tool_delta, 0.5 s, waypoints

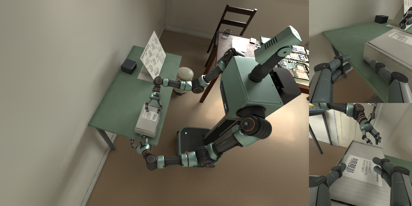R 33 995 559, -15 47 -87, -97 -22 5, 64, tips 0 -43 146, 12 37 147, -12 40 147. L -76 1045 357, -44 42 79, 87 0 49, 45, tips 0 32 146, 12 -30 146, -12 -30 147. Base. Camera 1906, 4 84 53, 100 -5 0

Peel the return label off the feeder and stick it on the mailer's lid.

R501490396500500499503t500500499i500504500m500503499 L505483454500500500507t500503500i500496500m500496500 B500500500
